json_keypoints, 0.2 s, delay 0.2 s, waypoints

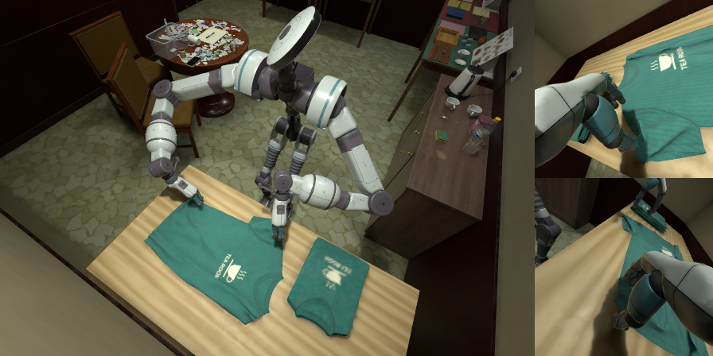R 589 -258 831, 0 -1 -100, 1 100 -1, 80, tips 22 8 153, 30 109 154, 6 108 154. L 526 216 904, 0 1 -100, -85 -53 -1, 81, tips 21 -7 154, 30 -108 154, 6 -108 155. Base. Camera 985 370 2012, -51 -24 -83, -49 87 5
{"right": {"points": [588.6, -256.3, 950.9, 588.1, -307.9, 831.5, 589.3, -207.7, 830.3], "thumb": [21.7, 7.8, 152.8], "index": [29.8, 108.8, 154.4], "middle": [6.0, 108.1, 154.4]}, "left": {"points": [525.9, 214.9, 1023.8, 483.7, 189.1, 903.4, 568.9, 242.9, 904.2], "thumb": [20.8, -7.2, 153.7], "index": [30.2, -108.3, 154.3], "middle": [6.0, -108.3, 154.7]}, "base": [0.0, 0.0, 0.000]}

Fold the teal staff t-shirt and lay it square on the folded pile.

{"right": {"points": [588.5, -256.2, 951.9, 588.1, -307.9, 832.5, 589.2, -207.4, 831.3], "thumb": [22.0, 8.1, 153.0], "index": [29.4, 108.9, 153.7], "middle": [5.9, 108.2, 154.0]}, "left": {"points": [521.3, 215.1, 1016.1, 479.3, 189.3, 895.7, 564.2, 243.0, 896.4], "thumb": [20.9, -7.3, 153.7], "index": [30.0, -108.6, 155.1], "middle": [6.0, -107.9, 154.6]}, "base": [0.0, -0.2, 0.000]}
